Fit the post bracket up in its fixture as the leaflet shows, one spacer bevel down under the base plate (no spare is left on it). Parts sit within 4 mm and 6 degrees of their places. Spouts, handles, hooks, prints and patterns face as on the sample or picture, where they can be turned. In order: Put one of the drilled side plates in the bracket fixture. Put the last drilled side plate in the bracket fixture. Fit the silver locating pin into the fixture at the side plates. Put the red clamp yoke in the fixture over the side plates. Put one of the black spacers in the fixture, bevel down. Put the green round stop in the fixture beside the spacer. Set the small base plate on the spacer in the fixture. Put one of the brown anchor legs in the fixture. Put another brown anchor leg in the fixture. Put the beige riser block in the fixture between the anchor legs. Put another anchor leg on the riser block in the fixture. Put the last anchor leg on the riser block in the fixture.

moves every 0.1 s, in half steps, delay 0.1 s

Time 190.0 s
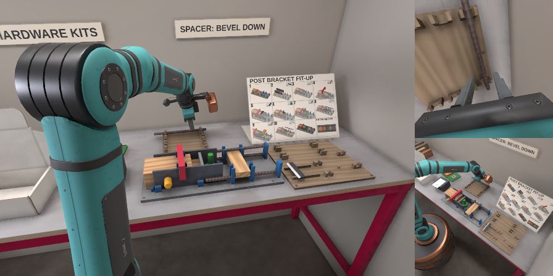C529 R483617484508592538484464592042

hold
hold
R500496497
R502496496
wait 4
R501510501500500500481
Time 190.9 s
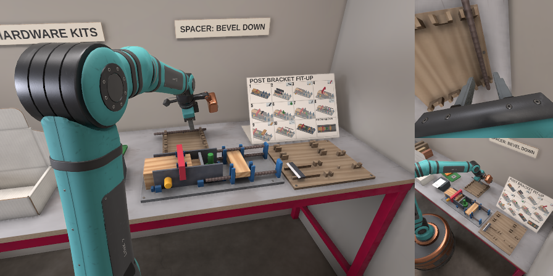C529 R483617484508592538484464592042

R502524509
R505538514501498501500
R505544517
R505540514
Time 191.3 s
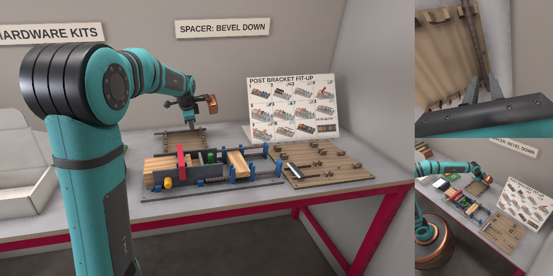C529 R483622486507592538484464592023

R502532511
R501520507500500500500
hold
hold
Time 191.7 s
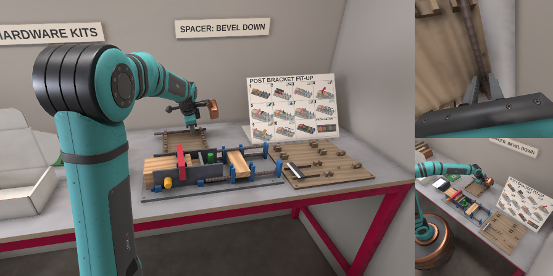C529 R484627488507592538484464592023

hold
R500496497500500500477
hold
hold
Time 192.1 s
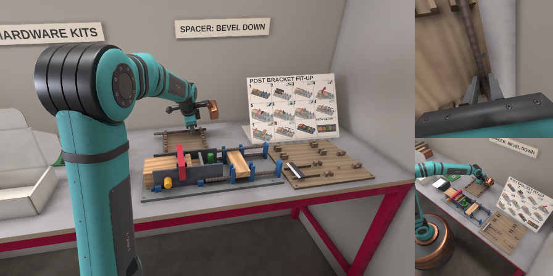C529 R484627488507592538484464592012

hold
R500492497
R500482497
R500466497
R500450497
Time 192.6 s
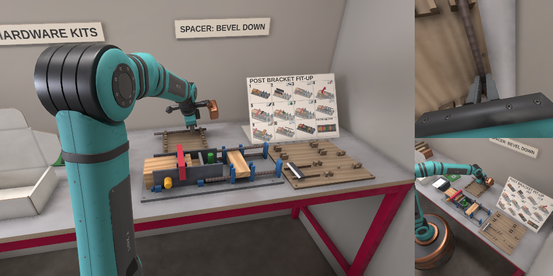C529 R484626488507592538484464592012

R500446497
R500452497
R500466497
hold
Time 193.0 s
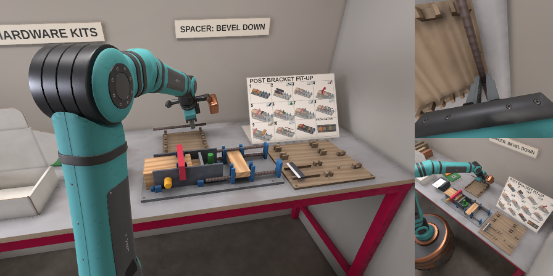C529 R484619488507592538484464592012

hold
R499494499
hold
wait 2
R509490484
